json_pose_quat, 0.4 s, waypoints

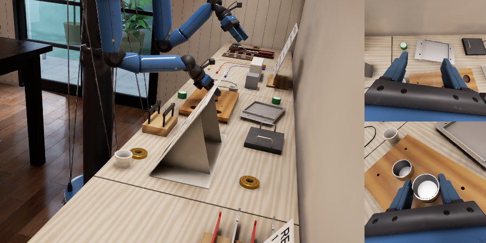R 441 157 78, 40 65 -64, 85 -52 0, 54. L 497 314 321, 76 -6 -64, -8 -100 0, 70. Base. Camera 976 -1450 603, -36 85 -38, 90 43 10
{"right": {"position": [0.441, 0.157, 0.078], "rotation": [0.204, -0.790, -0.444, -0.369], "gripper": 0.054}, "left": {"position": [0.497, 0.314, 0.321], "rotation": [0.016, 0.906, -0.035, 0.422], "gripper": 0.070}, "base": [0.000, 0.000, 0.000]}

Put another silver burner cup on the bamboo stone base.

{"right": {"position": [0.440, 0.156, 0.069], "gripper": 0.045}}
